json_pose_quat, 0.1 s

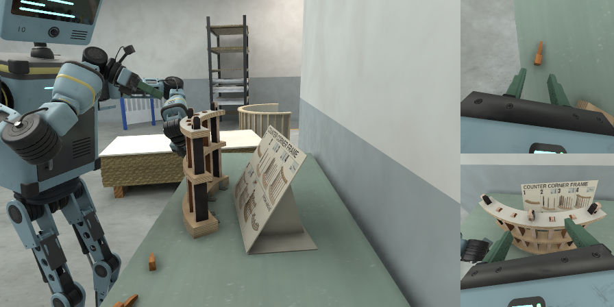R 475 19 397, 77 41 -49, 53 -84 13, 100. L 397 358 73, 3 58 -82, 100 -5 0, 42. Base. Camera 1023 -813 471, -33 90 -27, 94 34 -2
{"right": {"position": [0.475, 0.019, 0.397], "rotation": [0.084, -0.819, -0.273, -0.497], "gripper": 0.100}, "left": {"position": [0.397, 0.358, 0.073], "rotation": [0.209, -0.691, -0.656, -0.220], "gripper": 0.042}, "base": [0.000, 0.000, 0.000]}

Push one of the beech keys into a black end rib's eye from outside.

{"right": {"position": [0.476, 0.019, 0.397]}, "left": {"position": [0.397, 0.362, 0.067], "rotation": [0.209, -0.692, -0.656, -0.219]}}
